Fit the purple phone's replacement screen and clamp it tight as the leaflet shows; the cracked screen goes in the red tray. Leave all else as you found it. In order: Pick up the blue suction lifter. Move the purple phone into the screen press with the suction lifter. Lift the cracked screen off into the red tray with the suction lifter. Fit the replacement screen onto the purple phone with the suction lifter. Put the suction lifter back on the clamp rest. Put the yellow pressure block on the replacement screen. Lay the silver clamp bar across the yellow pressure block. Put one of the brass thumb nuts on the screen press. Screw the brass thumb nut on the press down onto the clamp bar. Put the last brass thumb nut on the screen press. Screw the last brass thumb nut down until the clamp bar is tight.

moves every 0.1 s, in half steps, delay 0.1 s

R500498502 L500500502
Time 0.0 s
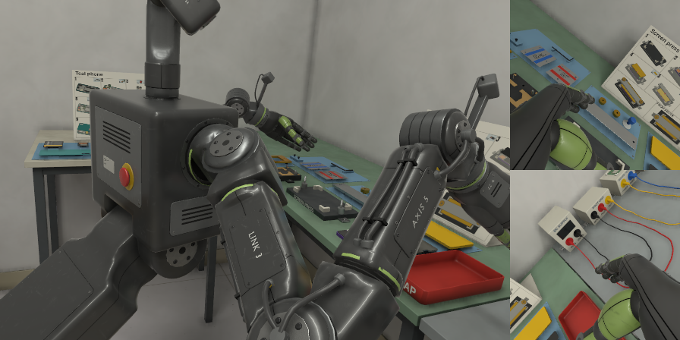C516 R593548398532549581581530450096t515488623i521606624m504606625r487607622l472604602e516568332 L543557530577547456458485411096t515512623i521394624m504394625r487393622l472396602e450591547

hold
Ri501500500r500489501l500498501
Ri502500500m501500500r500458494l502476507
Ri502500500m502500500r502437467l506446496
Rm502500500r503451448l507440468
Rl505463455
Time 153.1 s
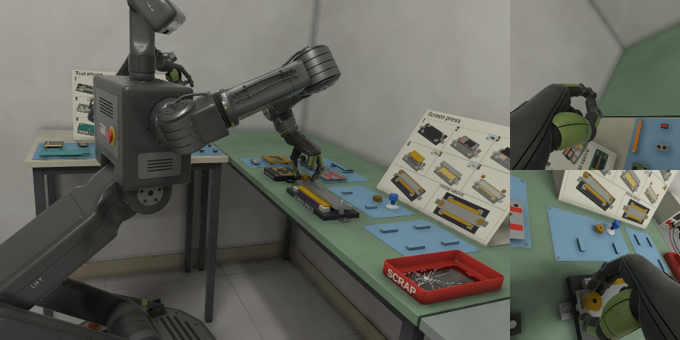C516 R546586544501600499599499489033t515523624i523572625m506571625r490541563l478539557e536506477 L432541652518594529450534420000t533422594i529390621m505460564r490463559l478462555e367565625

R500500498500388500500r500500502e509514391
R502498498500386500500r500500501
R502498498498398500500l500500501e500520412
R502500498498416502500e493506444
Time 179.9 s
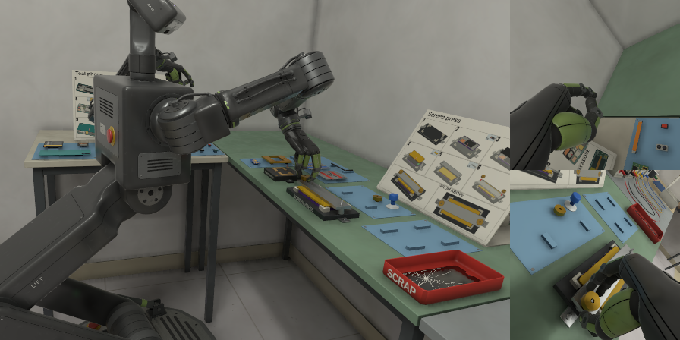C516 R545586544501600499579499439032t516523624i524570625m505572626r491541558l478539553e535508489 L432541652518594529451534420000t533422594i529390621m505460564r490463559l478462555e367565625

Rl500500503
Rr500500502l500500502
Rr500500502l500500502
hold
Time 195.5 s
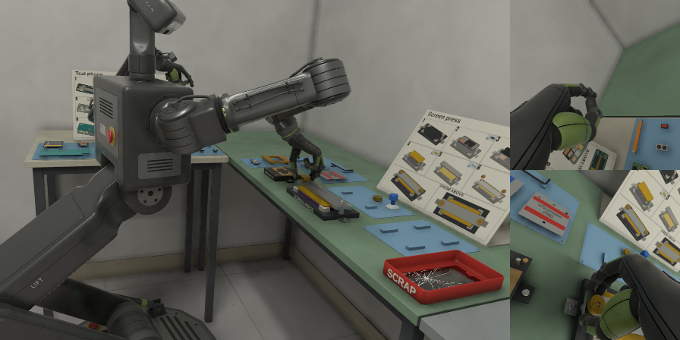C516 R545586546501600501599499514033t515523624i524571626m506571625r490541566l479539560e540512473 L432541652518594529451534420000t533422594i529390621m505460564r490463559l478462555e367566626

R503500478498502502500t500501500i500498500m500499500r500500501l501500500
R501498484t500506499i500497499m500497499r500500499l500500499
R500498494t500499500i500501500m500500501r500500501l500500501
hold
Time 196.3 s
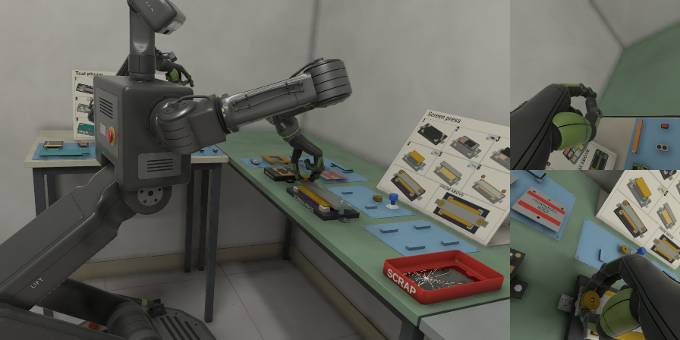C516 R546587543500600500599500513023t515529625i523569625m506565626r490540566l478539560e540512470 L432541652518594529451534420000t533422594i529390621m505460564r490463559l478462555e367566625

Rt501516495i499493499m500492497r500500498l500500498
Rt503531487i498485496m499486493r500500497l501500497
R500500498500504500500t503527490i499489497m499489494
R502500498502514500500t503528489i499489497m500488495r500500497l501501497
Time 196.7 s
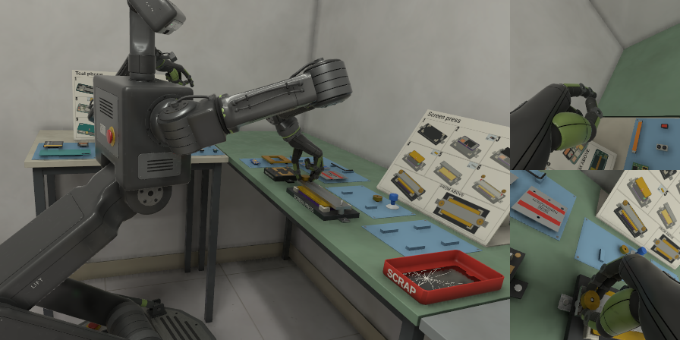C516 R546587543500600500599500512019t515530624i523566625m506563625r490540564l479539558e540512471 L432541652518594529451534420000t533422594i529390621m505460564r490463559l478462555e367566626

R502498498502526500500t504532487i498487496m500486494r500500497
R502498498500532500500t505535484i498485495m499484492r500500497l500500498
R502498498500532498500t507538481i498484494m499482491r500500497l500500498
R502498498500532498500l500500498
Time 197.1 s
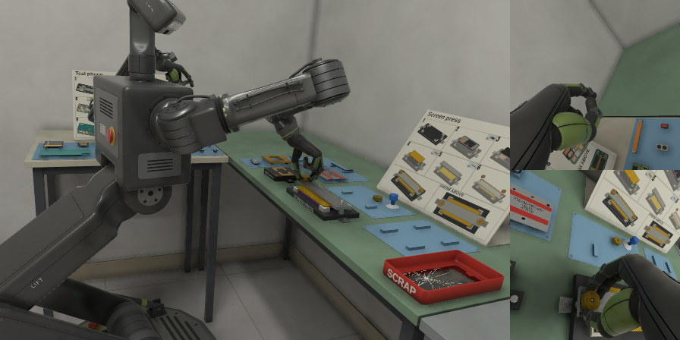C516 R546587543500600500600500491018t512530624i524566625m505562624r490540560l479540555e540513476 L432541652518594529451534420000t533422594i529390621m505460564r490463559l478462555e367566626

R502498498500530498500t509537482m500486493r500501497l500501498e495496528
Rt510535483i497485495l500501498
Rt511533485i497486496m499487494l500501498
R504498498502502500500t512532486i497487496m500488495r499501499
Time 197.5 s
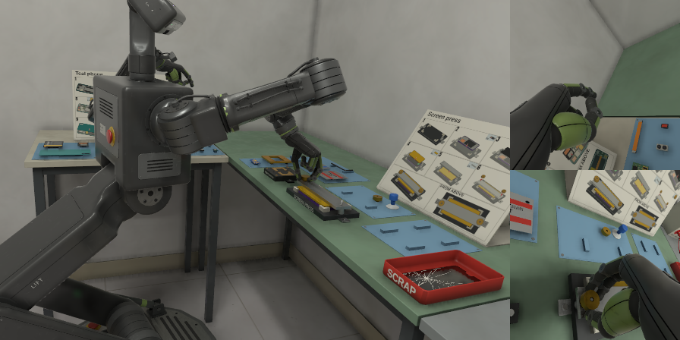C516 R545587543500600499598500479017t510531624i525566625m506562624r490541557l479541552e539512479 L432541652518594529451534420000t533422594i529390621m505460564r490463559l478462555e367565626

Rt513531487r499501499l500501499
Rt513530487i497488496m499489495
R502500498500500500500t513529488r500501499
hold
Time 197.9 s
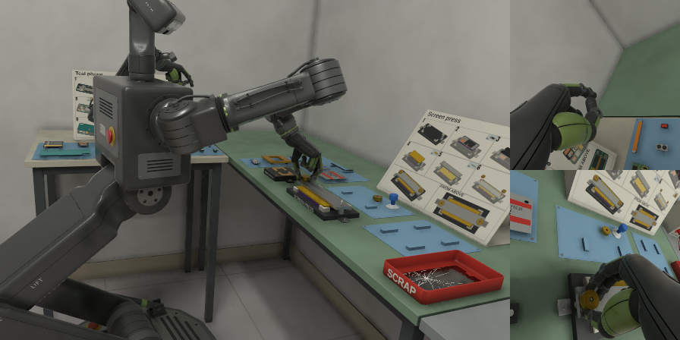C516 R545587543500600500598500479017t510531624i524566625m505561624r490542556l478542551e539512479 L432541652518594529451534420000t533422594i529390621m505460564r490463559l478462555e367565626

Rt514529488i497487496m500491496
R502500500
Rt511524491i497489497m500493497
Rt504509498i499496499m500497499
Rt500499500i501501500m500501500
Rt500497500i501503500m500503500
Rt500495500i500505500m500505500
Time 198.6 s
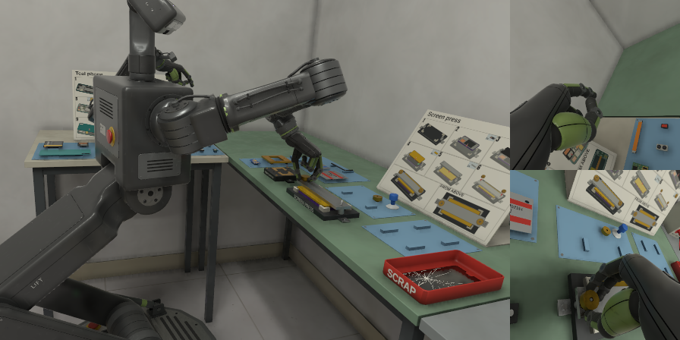C516 R546587543500600500598500478020t511529624i525567625m505562624r490543556l478542551e539512479 L432541652518594529451534420000t533422594i529390621m505460564r490463559l478462555e367566626

Rt502489500i500510501m500510501r500498503l500500502
Rt503492500i499511500m501508501r500498506l500499504
Rt503496500i499510500r500498506l501497504
R500498498t502500500i499500500r500500502l501498505
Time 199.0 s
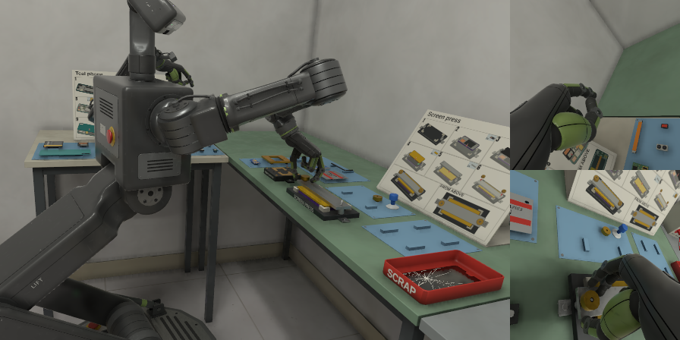C516 R546587543500600500598500478039t513520624i524579625m506571625r490540561l478540555e539512479 L432541652518594529451534420000t533422594i529390621m505460564r490463559l478462555e367566626

R500488498t502501500i500494500m501502500r500500502l500500503
R504478498500500498500i500493500r500500502l500500503
R510464498500496496500m500501500r500499503
R518456495502486494500r500500502
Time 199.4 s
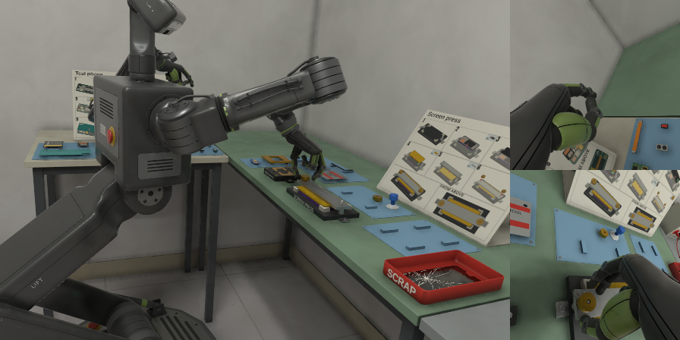C516 R546583543501600500598499479036t515521624i524573625m507573625r490540564l478539559e539511478 L432541652518594529451534420000t533422594i529390621m505460564r490463559l478462555e367566626

R538464490503472486500r500500502l501500501
R555480485505458480500
R567490485505450478500e502508420
R571492485505446476500e500516412
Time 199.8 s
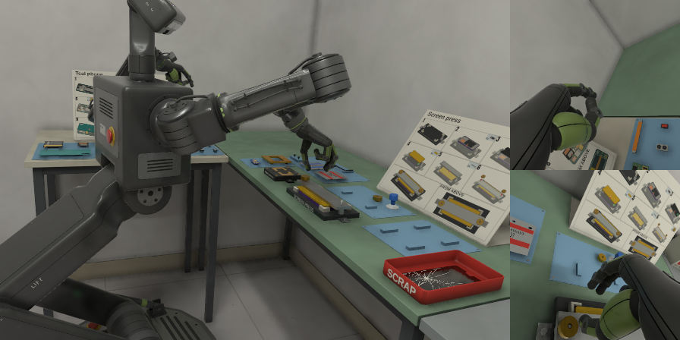C516 R558578541513599505599486507036t515521624i523573625m506573625r490540566l479539560e539510465 L432541652518594529450534420000t533422594i529390621m505460564r490463559l478462555e367565626

R575492482503444480500e497524406
R579494482499442486500e493530406
R583498484496440494500e492536418
R583504484492440500500e495540440
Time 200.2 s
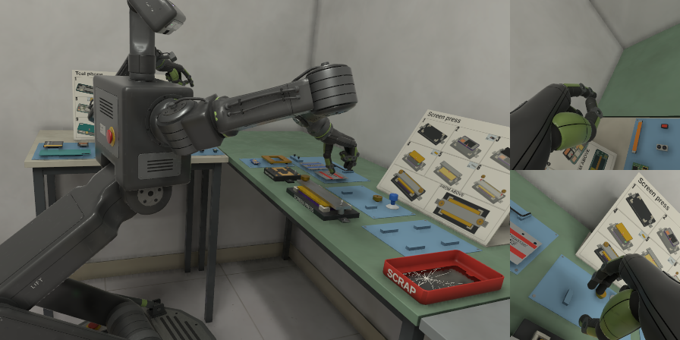C516 R574577538520597512585477547036t515521624i523573625m506573625r490540566l479539560e538516446 L432541652518594529451534420000t533422594i529390621m505460564r490463559l478462555e367566626

R575504484488448507500
R566504489488456509500
R560502493488460511500
R558504491485460511500e515522527
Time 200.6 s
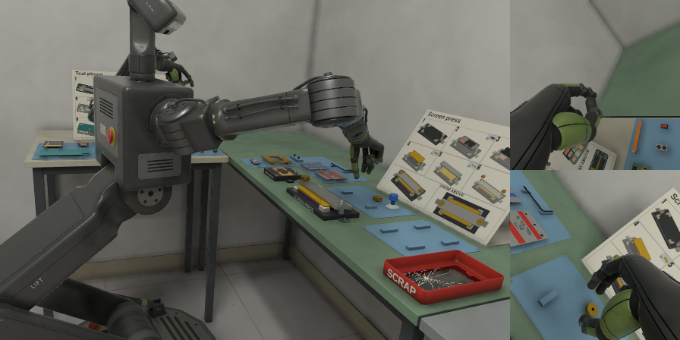C516 R588578535510599509565487575036t515521624i523573625m506573625r490540566l479539560e538519444 L432541652518594529451534420000t533422594i529390621m505460564r490463559l478462555e367566625

R558506493485460511500e524544539
R548522494486464511500e524556541
R534540494490472508500
R520542495494482504500
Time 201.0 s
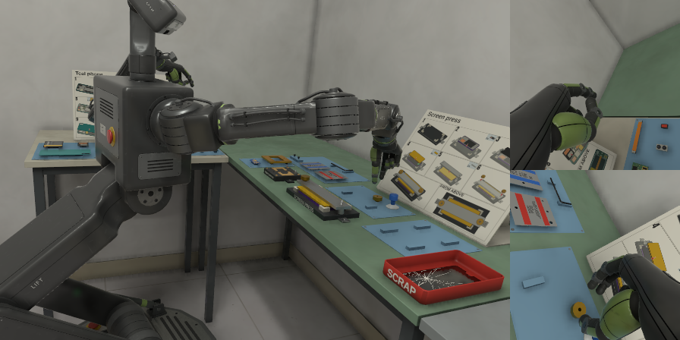C516 R598583534501600501545499589036t515521624i523573625m506573625r490540566l479539560e543529452 L432541652518594529450534420000t533422594i529390621m505460564r490463559l478462555e367566626

R508530498
R502516498
hold
R500500500
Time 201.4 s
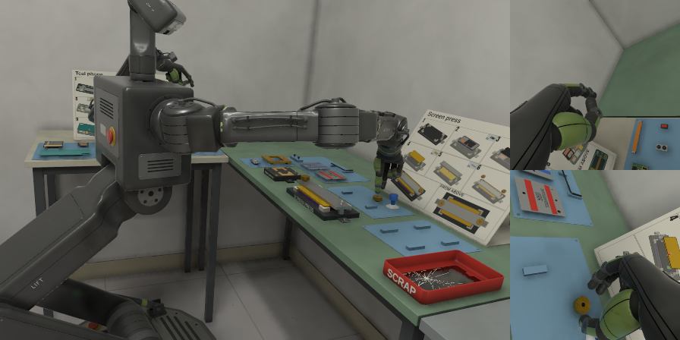C516 R600587534501600500542500591036t515521624i523573625m506573625r490540566l479539560e543532454 L432541652518594529450534420000t533422594i529390621m505460564r490463559l478462555e367566626

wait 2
R498498498
R498500498
R500506500
R500516502502500502500
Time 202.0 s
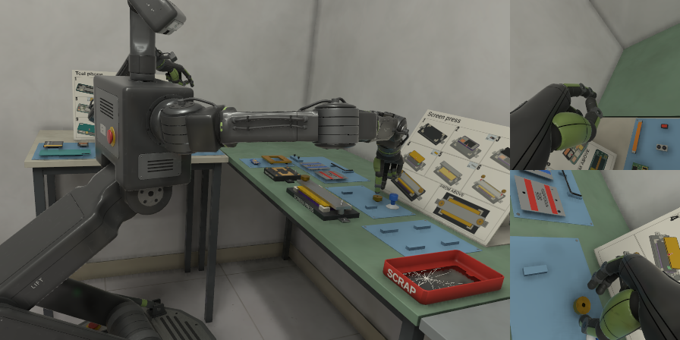C516 R600588534501600500542500591036t515521624i523573625m506573625r490540566l479539560e543532454 L432541652518594529450534420000t533422594i529390621m505460564r490463559l478462555e367566626

R498528502
R498532502
R500526500
R500516500
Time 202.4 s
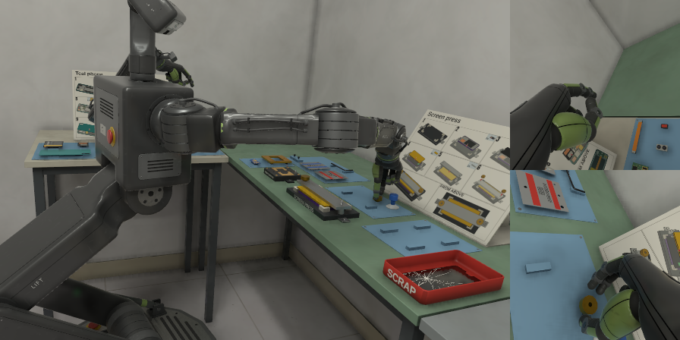C516 R599594534500600500542500591036t515521624i523573625m506573625r490540566l479539560e544535455 L432541652518594529450534420000t533422594i529390621m505460564r490463559l478462555e367566626

hold
R498502498
hold
R500500498t500506500i500498500m500498500r500500499l500500499
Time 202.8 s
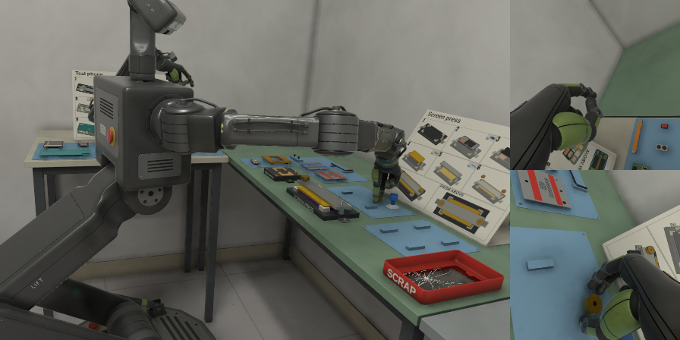C516 R599595534500600501542499591036t515521624i523573625m506573625r490540566l479539560e544536455 L432541652518594529450534420000t533422594i529390621m505460564r490463559l478462555e367566626

Rt501511498i500495499m500495499r500500497l500500497
Rt501514497i499493499m500493498
Rt501511497i499494499m500494498r500500497l501500497
Ri500495500m500495499r500500497
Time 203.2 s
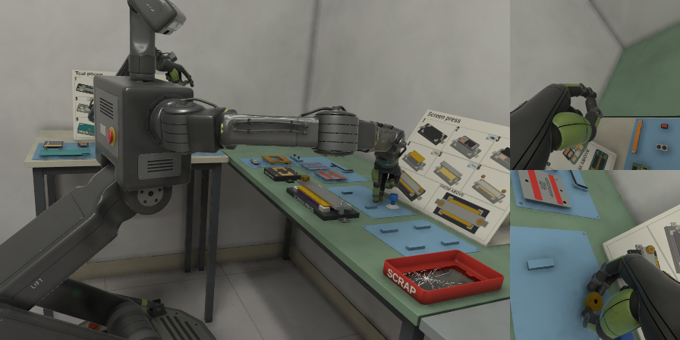C516 R599595534500600500542500591022t516531622i523567624m506569624r490540563l479539557e544536455 L432541652518594529450534420000t533422594i529390621m505460564r490463559l478462555e367566626

Rt500506499m500494499l501501498
Rt500505500i500497500r500500497l500500498
Rt499504500l500500498
Rt500506499m500495499r500501497l500500498
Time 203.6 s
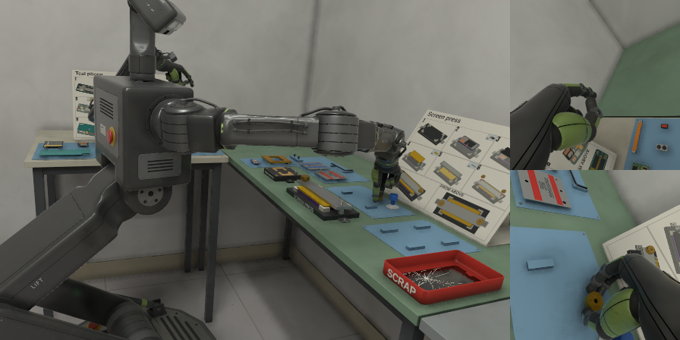C516 R599595534500600501542499591021t516530623i523565625m506567624r490540560l479540554e544536455 L432541652518594529451534420000t533422594i529390621m505460564r490463559l478462555e367566626

Rt500507498l500501498
R500496498
R500488498
R500476500i500497500r499501499l500501499
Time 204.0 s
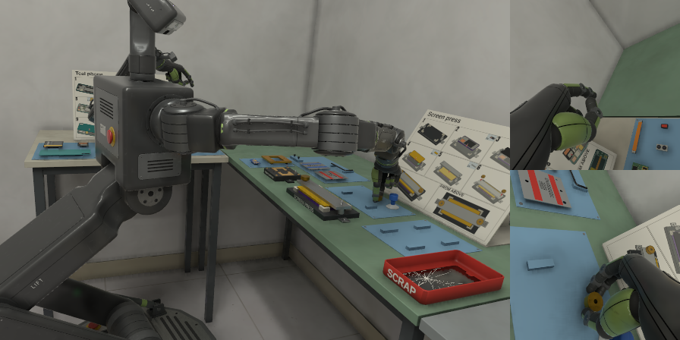C516 R599595534500600500542500591020t516531623i523565625m507567625r490541557l479541552e544535455 L432541652518594529450534420000t533422594i529390621m505460564r490463559l478462555e367566626

R500454500
R494436494500500498500e496470490
R477430475502500492500t500507498m500494498r500502499e484462453
R458438452505500486500e472468415
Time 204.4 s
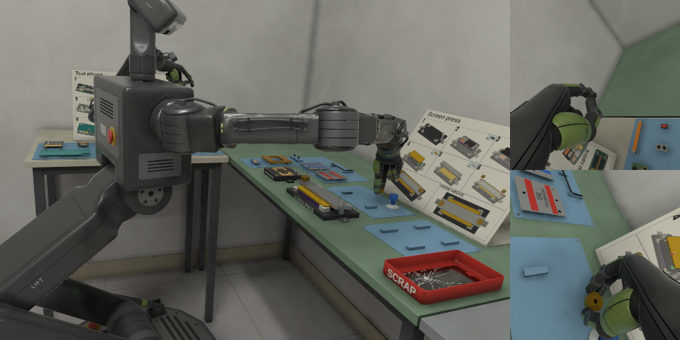C516 R599585534501600501542499591020t516531623i524565625m507567625r490541556l478541551e542530450 L432541652518594529450534420000t533422594i529390621m505460564r490463559l478462555e367566625

R441458433507500482500e459486388
R430480425507500482500t500509498i499497499m499493499e450504384
R426494423506498490500t500511497i499496498m499493498e447516394
R428498425502498498500t500512497m499492498
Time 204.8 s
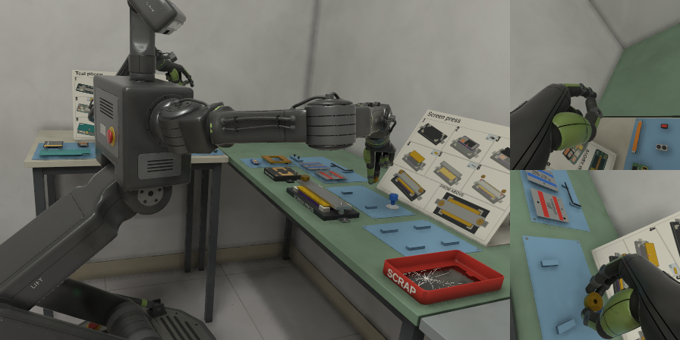C516 R586577520514599505541489590020t516530623i523564625m506567625r490543556l478541551e532530427 L432541652518594529450534420000t533422594i529390621m505460564r490463559l478462555e367566625

R430504427496500508500i500496499
R434506429493500516500
R445506439491498520500
R456506450491498518500
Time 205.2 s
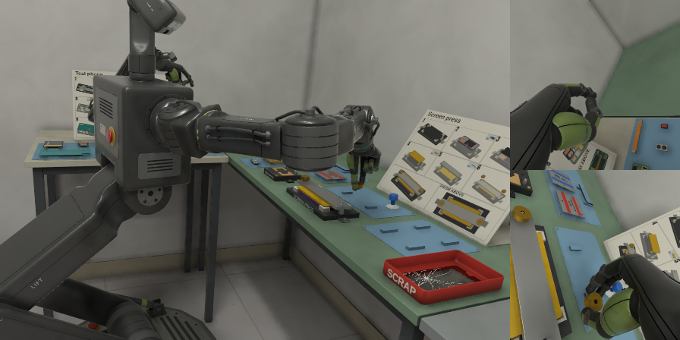C516 R571578504508600503542493591019t516531624i524564625m506567626r490543556l478541551e523535414 L432541652518594529451534420000t533422594i529390621m505460564r490463559l478462555e367566625

R470508469495500514500
R485508483496500508500
R496504494t499507498i499498499m501493497
hold
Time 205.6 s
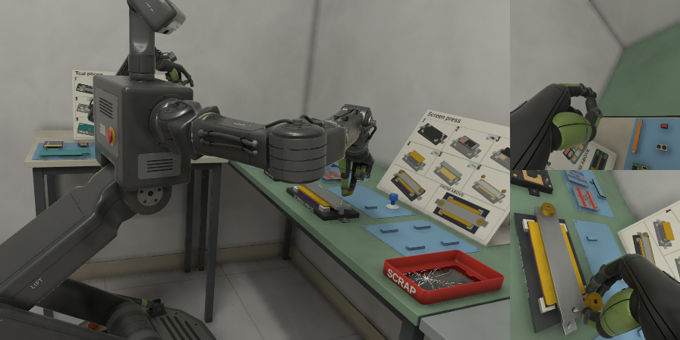C516 R566580498501600500542500591019t516531624i524564625m506567626r490543556l478541551e520537411 L432541652518594529451534420000t533422594i529390621m505460564r490463559l478462555e367566625

R500500500i500498500
Ri500499500m500494498
R498500500
R492500498500500498500
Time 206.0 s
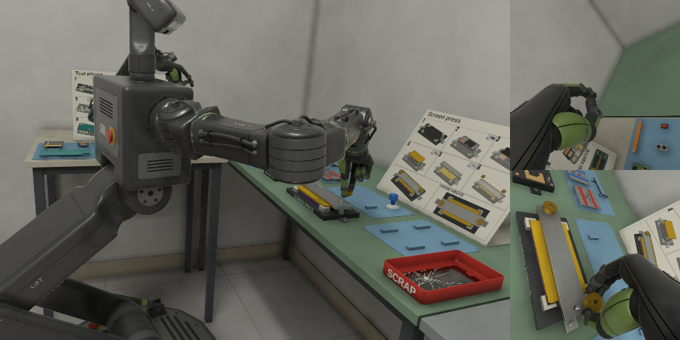C516 R565580498500600500542500591020t515530624i524564625m507567625r490543556l478541551e520537411 L432541652518594529451534420000t533422594i529390621m505460564r490463559l478462555e367566625

R486504497500500496500
R486506497
R490508496500500498500
hold
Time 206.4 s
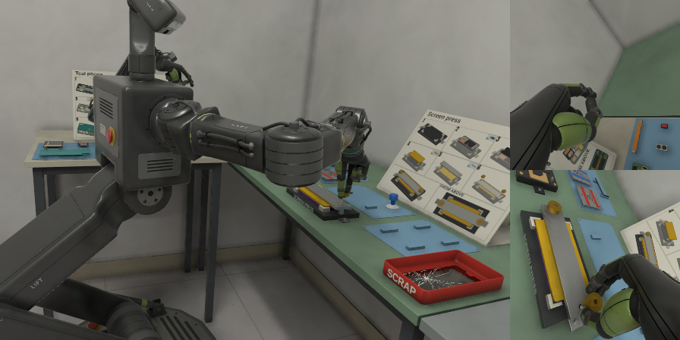C516 R563581497502600500542499591020t515530624i524564625m507567625r490543556l478541551e518538409 L432541652518594529451534420000t533422594i529390621m505460564r490463559l478462555e367566625

hold
R500498500
hold
Rt501509498
R498500504
hold
